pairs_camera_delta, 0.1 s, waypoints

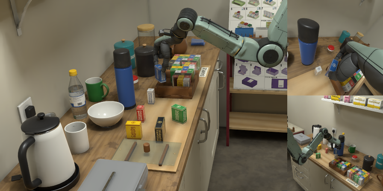R 71 -128 1678, -13 92 37, -40 -39 83, 32, tips 19 22 149, 19 91 150, 8 54 76, -14 52 68. Camera 776, -9 -90 -42

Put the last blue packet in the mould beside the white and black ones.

position x=+10 y=-14 z=+27 rotation rx=+0.8 ry=+8.1 rz=+3.8 grip=-15 thumb thumb_x=+0 thumb_y=+7 thumb_z=-1 index index_x=+1 index_y=-7 index_z=-1 middle middle_x=+0 middle_y=-1 middle_z=+1 ring ring_x=+0 ring_y=+0 ring_z=+0
